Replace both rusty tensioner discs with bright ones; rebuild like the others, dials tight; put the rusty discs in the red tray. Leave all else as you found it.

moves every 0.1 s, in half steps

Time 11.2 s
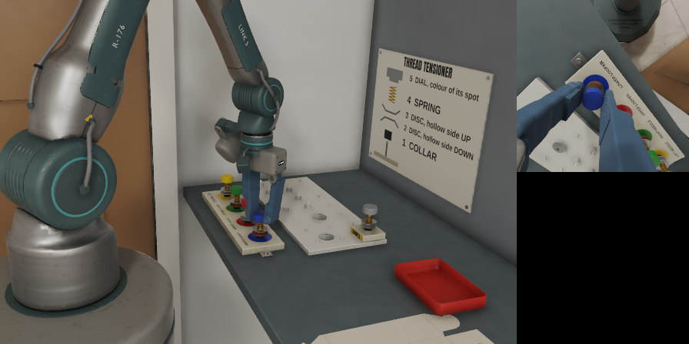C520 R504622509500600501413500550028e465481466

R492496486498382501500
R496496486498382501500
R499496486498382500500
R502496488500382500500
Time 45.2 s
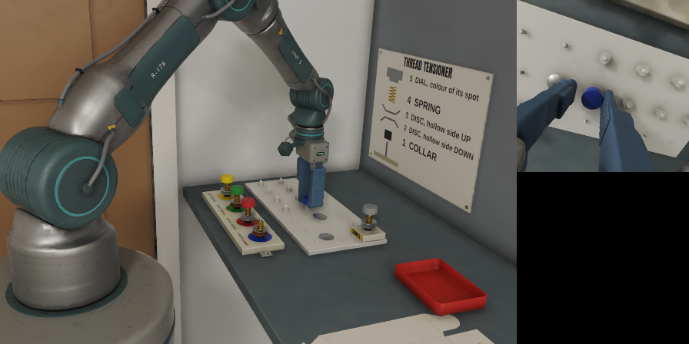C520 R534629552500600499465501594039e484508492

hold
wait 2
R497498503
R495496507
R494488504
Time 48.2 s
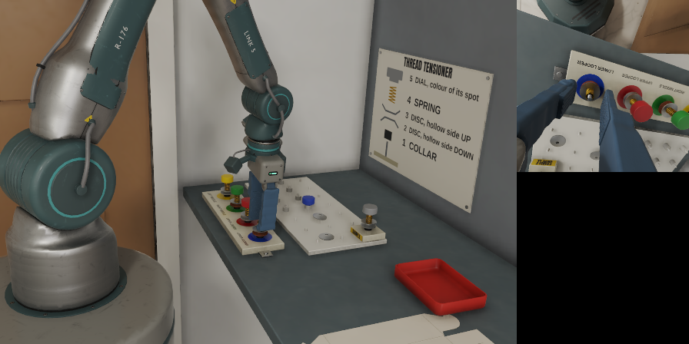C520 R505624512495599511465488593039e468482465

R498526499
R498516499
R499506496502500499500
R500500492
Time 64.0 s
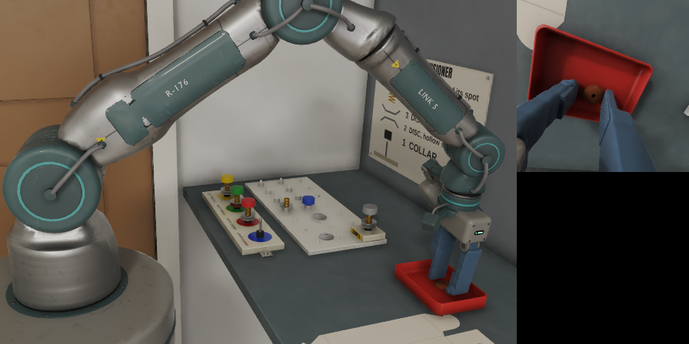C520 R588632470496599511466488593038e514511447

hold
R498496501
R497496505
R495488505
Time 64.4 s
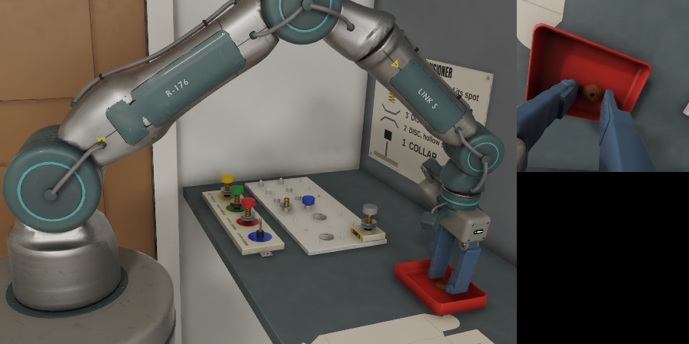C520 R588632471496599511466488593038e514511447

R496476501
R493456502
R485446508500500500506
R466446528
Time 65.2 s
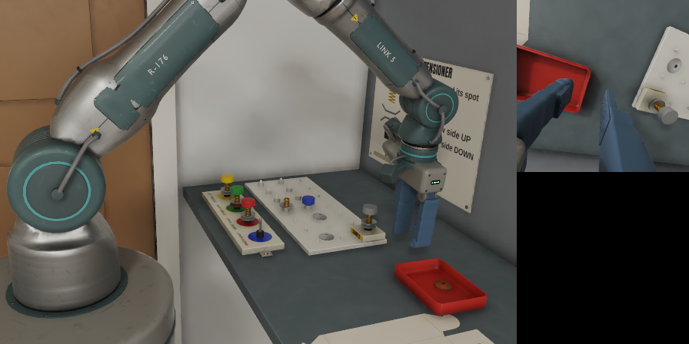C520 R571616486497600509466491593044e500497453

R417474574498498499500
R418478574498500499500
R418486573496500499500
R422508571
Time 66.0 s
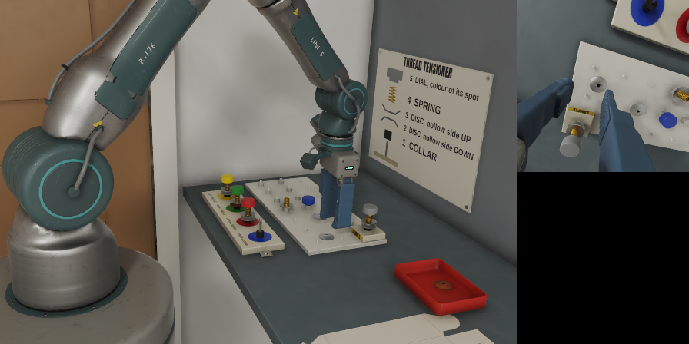C520 R542623514499600505465495594044e486493468

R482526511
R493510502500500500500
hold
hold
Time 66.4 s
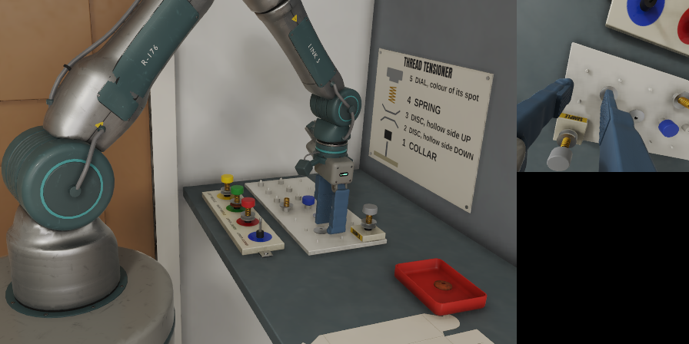C520 R540626515499600505465495594044e487494470

R498496499
R497496501
R496496507
R494498513
R491498522
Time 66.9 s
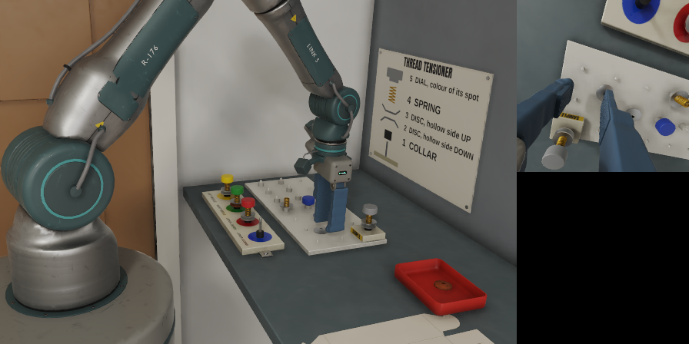C520 R540626517499600505465495594044e487494471

R486498529
R487498525
R492498516
R496498507
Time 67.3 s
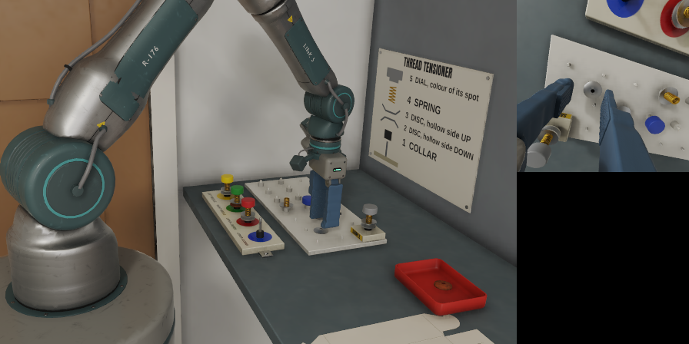C520 R538626522499600505465495594044e486495474

hold
R498496499
R498496499
R498498499500500500490
R498506499
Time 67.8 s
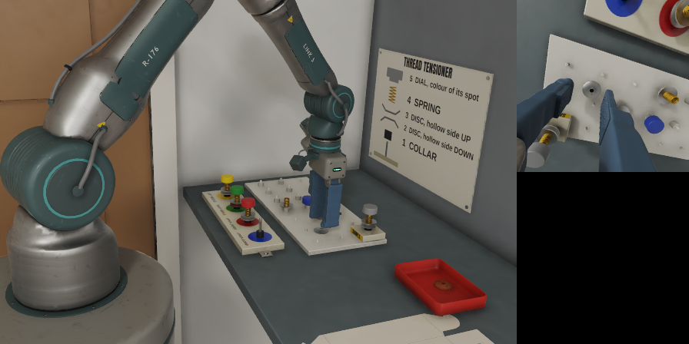C520 R538626522499600505465495594043e486495474

R498514499
R498520499
R498522499
R498516499
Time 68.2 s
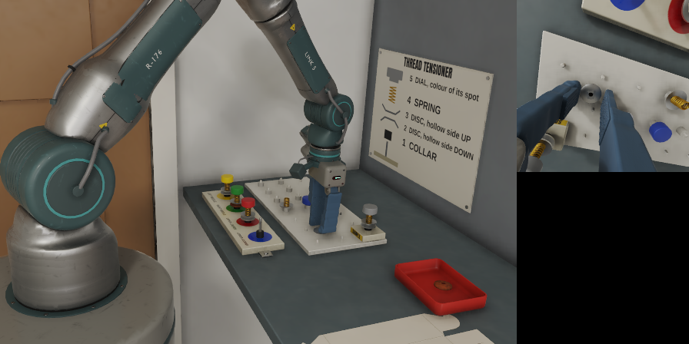C520 R538631522498600505465495594034e488498476

R499510497
hold
R499502497
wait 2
R500502494
R502502488
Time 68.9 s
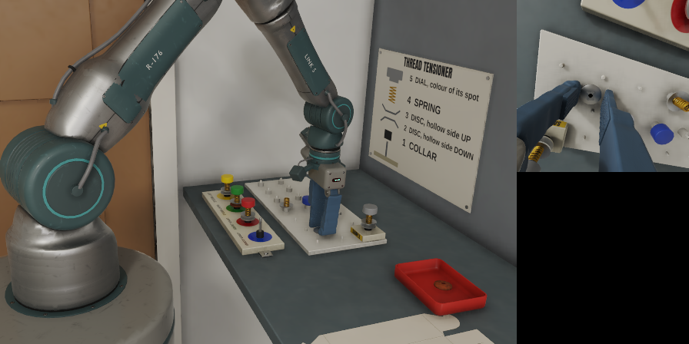C520 R538632522499600505465495593034e488498476

R505502478
R508502469
R511502468500500500500
R511502468
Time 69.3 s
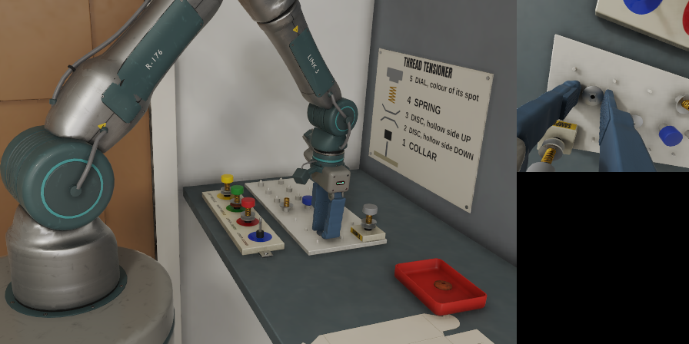C520 R540632518498600506465494593034e489497473

R511502466
R509502467
R509502465
R509502467
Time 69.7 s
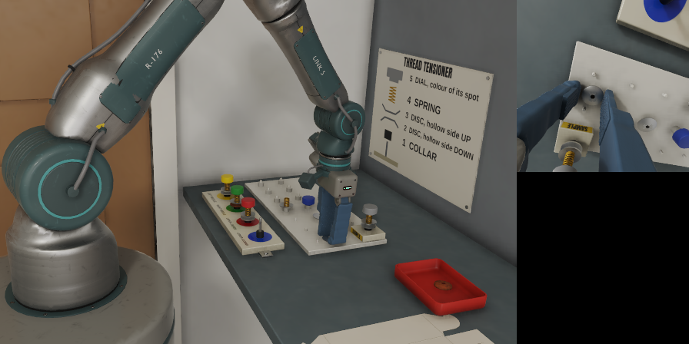C520 R542632512498600506465494593034e490497470

R511502468
R508502469
R506502475
R504502482500500500500
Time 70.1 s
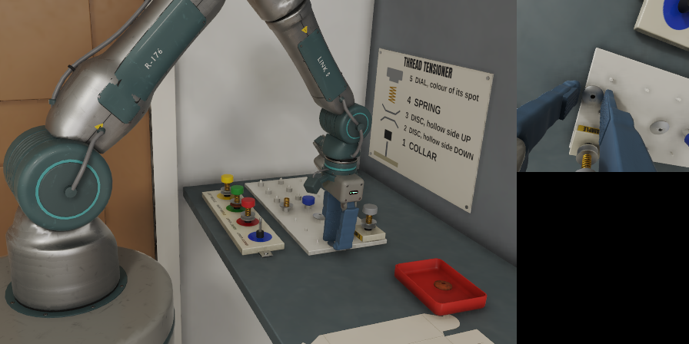C520 R544632506498600506465494593034e492496467

R501502490505500504500
R499502496511500506500
R499502497518500508500
R498502499522502509500
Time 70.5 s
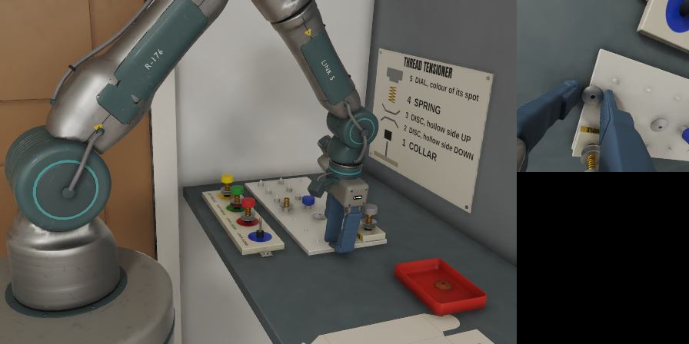C520 R545632505495599514465485592034e493496464

R499502498521502507500
R498502498515500505500
R498502500509500504500
R498502500502502500493
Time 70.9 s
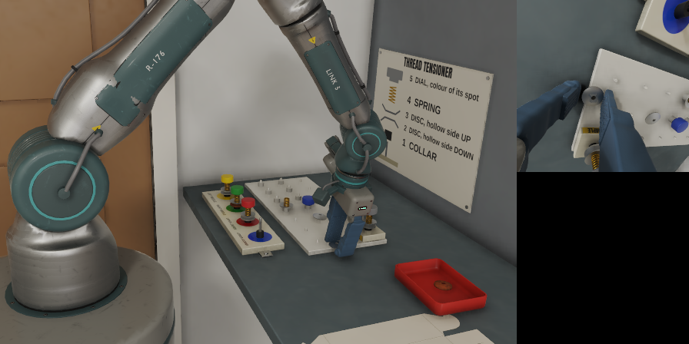C520 R545632505490596527466471590034e496496461

hold
R498502500498500500500
hold
hold
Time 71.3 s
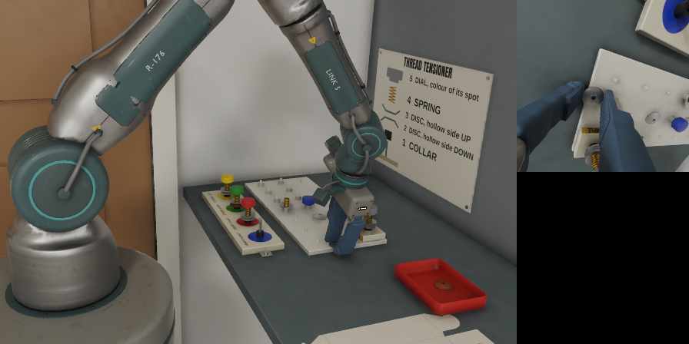C520 R545632505491596526466472590029e496496461

hold
R498500500
R498498500
R498492500
R498484500
R496476499
R496478499
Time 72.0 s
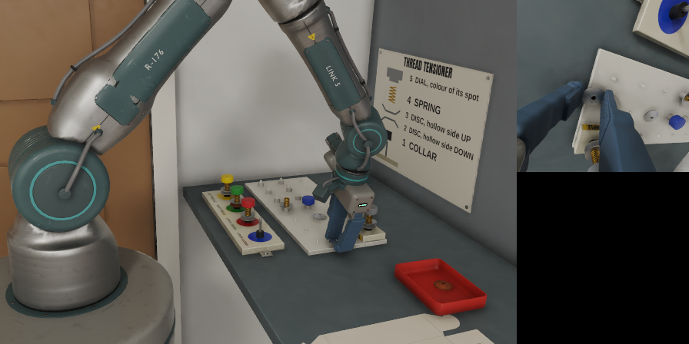C520 R545629505490596526466472590029e494495460

R498484500
hold
hold
hold
R494490501
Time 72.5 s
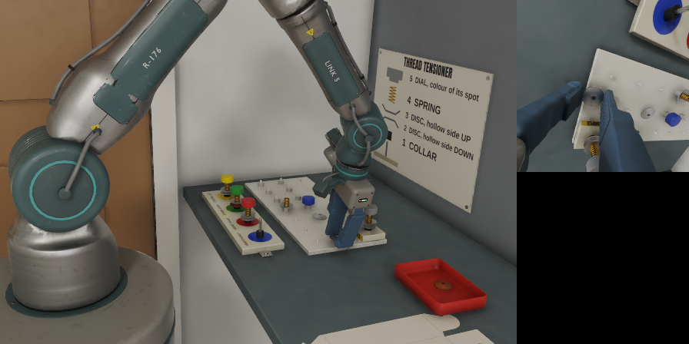C520 R545628505491596526466472590029e494494460

R488480500
R469470503
R448466506
R423468510
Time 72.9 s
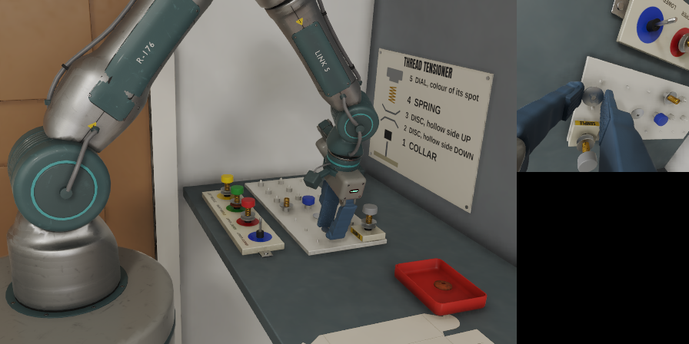C520 R539623506491596526466472590029e488490459

R409470512
R403472513
R403474513502500502500
R407480512
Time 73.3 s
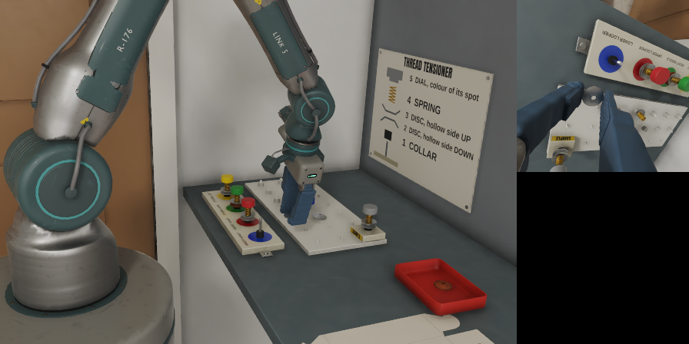C520 R519617509491596527467472590029e474482457

R418490510
R442504507
R465516503
R484518502
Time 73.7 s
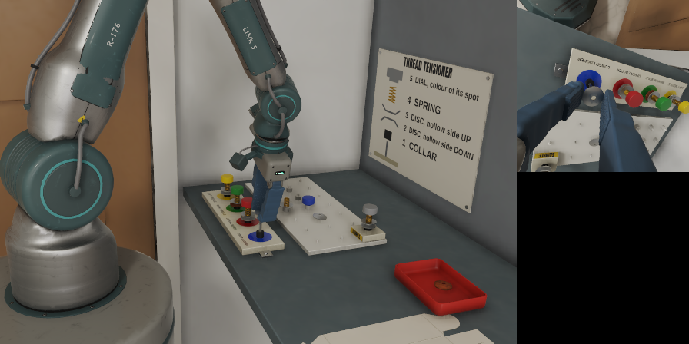C520 R506618511490596527467472590029e468479458

R494514499
hold
R498500498
hold
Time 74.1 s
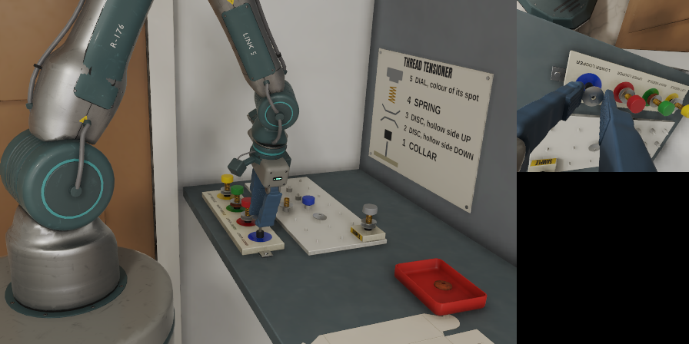C520 R506620511490596527467471590029e469480459

hold
R498502500
R500504500
R500506500
R500504500
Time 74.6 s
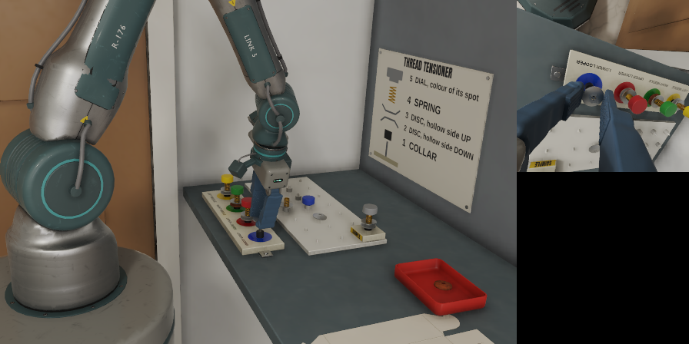C520 R506621511490596527467471590029e470481459

R498502498
hold
hold
hold
R498500500
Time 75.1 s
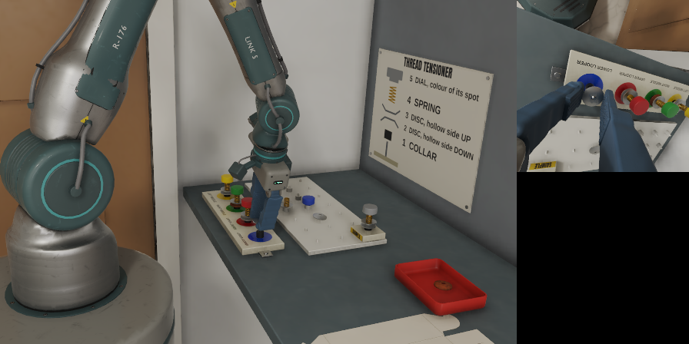C520 R506622511490596527467471590029e470481460

R498504500
R496508499
R496508497
hold
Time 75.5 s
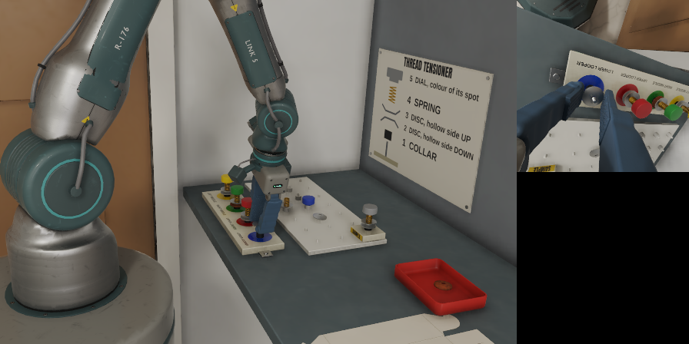C520 R506624511490596527467471590029e472482461

hold
R498498500
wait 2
R498502500
R498506500
R498512500
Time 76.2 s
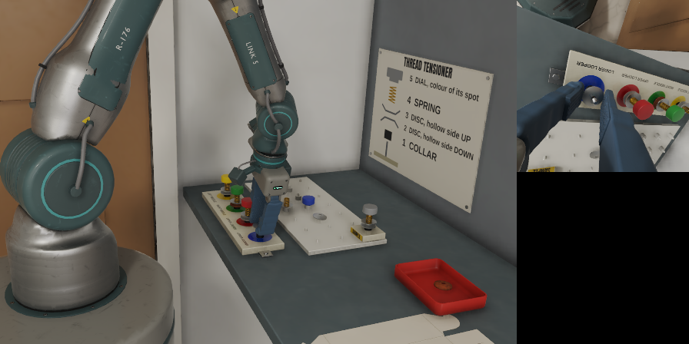C520 R506625511490596527467471590029e472482461

R498514498
R498514498
R498510500500500498509
R498504500
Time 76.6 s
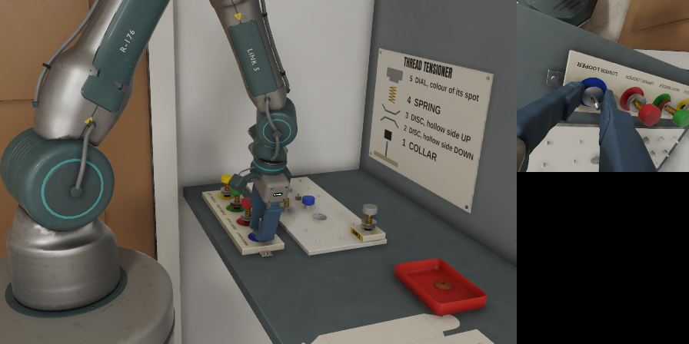C520 R506628511490596527467472590029e474484463

hold
hold
hold
hold
R495498503
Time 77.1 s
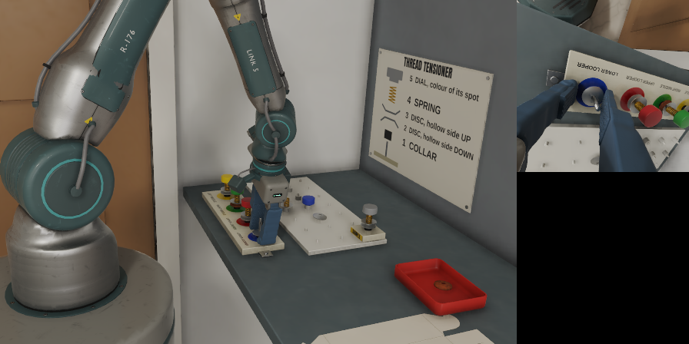C520 R506628511491596527466472590038e475484463

R495496505
R495488503
R498478502
R498458500
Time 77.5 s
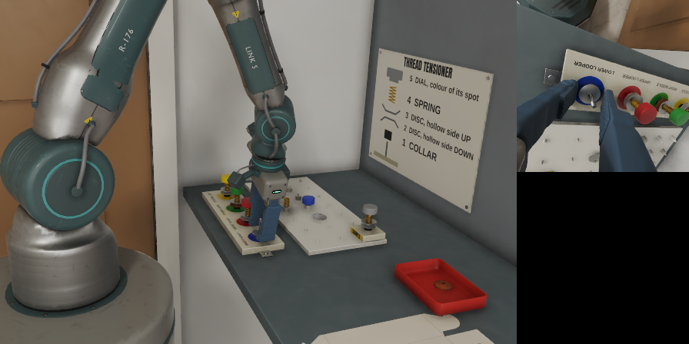C520 R506626512491596527466472590038e473483462

R498442500
R501438506498500500500
R505448519496500499503
R517470545494500499500
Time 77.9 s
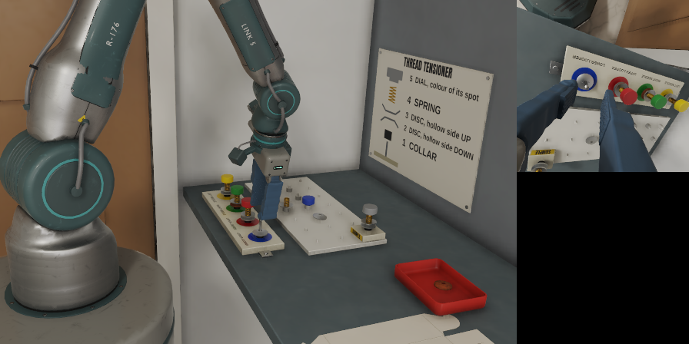C520 R506615514491596526466473590038e466479458

R525490569492500499500
R532506585490500496500
R534514590489500494500
R535516591489500494500
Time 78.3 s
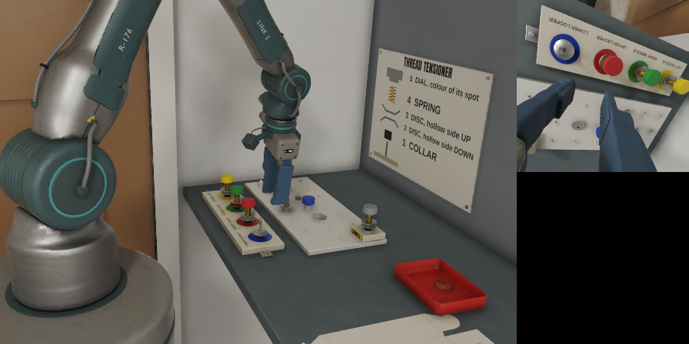C520 R513615531493598518466481592041e471485469

R534518587491500496500
R528522573493500496500
R519524554497500497500
R511518530499500498500
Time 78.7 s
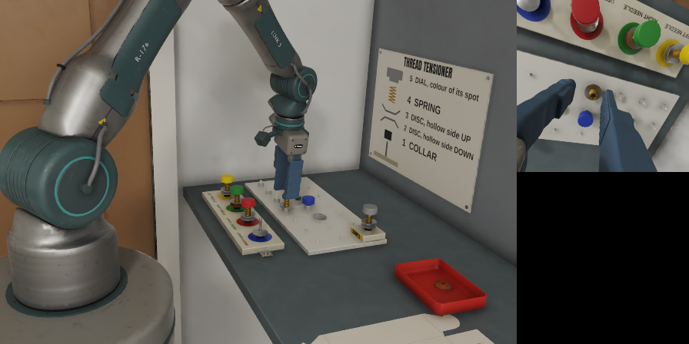C520 R519620547495599512465487593041e476495482

R504512509
hold
hold
hold
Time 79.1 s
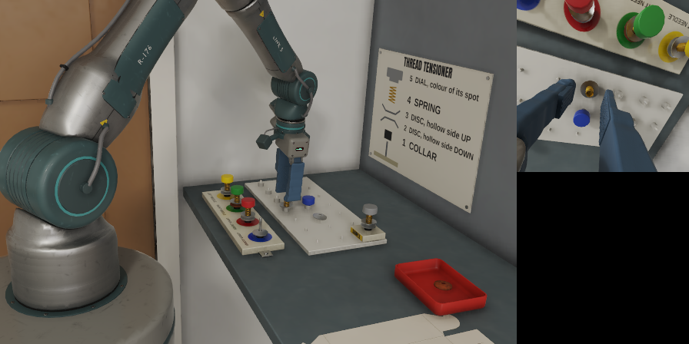C520 R520622548496599511465488593041e477496484

R498504499
R498512499
R498524499
R498530499
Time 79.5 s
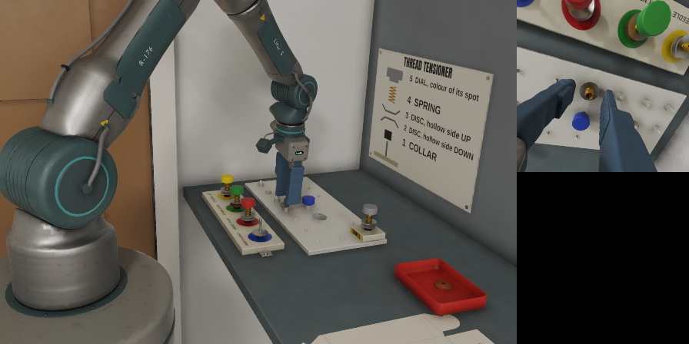C520 R520625549496599511465488593041e478498485

R498526499
R498518499
R499506496
R500500492
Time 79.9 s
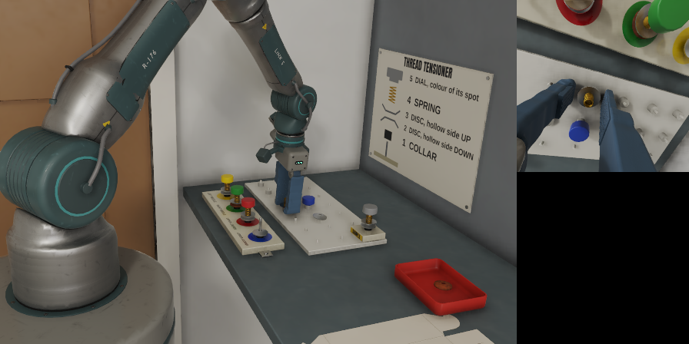C520 R520630549496599511465488593041e479500487

hold
hold
R498496499500500500485
hold
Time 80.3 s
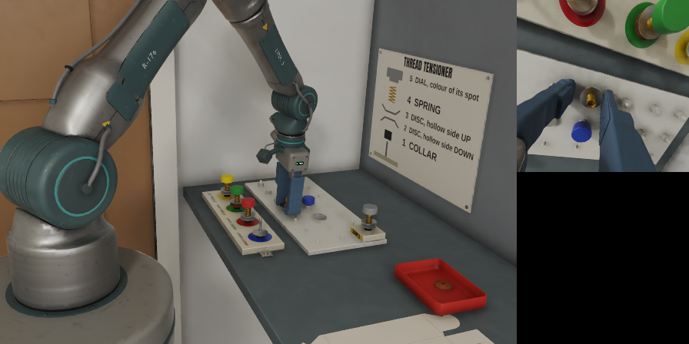C520 R521630548496599512465488593041e480500487

hold
hold
hold
hold
R498496499501500498495
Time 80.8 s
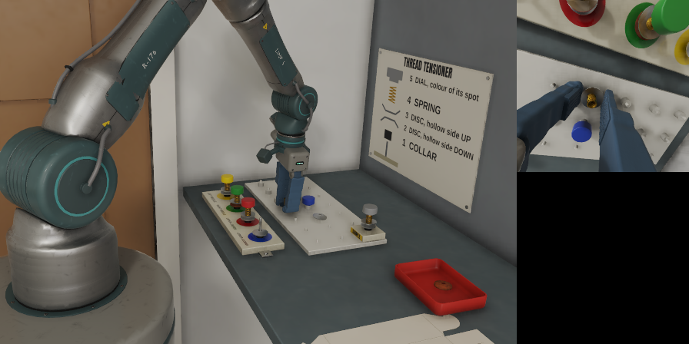C520 R521630548496599512465488593030e480500486

R498492499
R498488499
R499480498
R499476498
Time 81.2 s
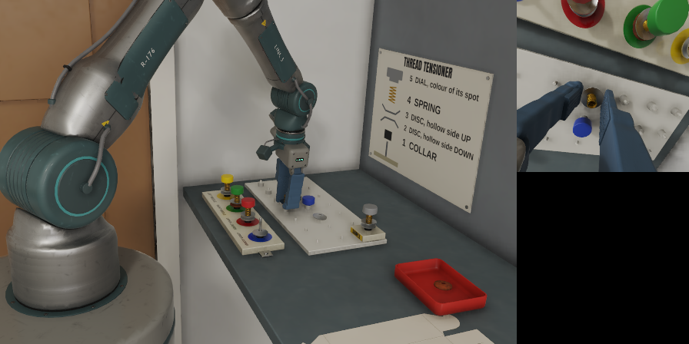C520 R521627548496599512465488593030e479498486

R497478497
R498484499
hold
hold
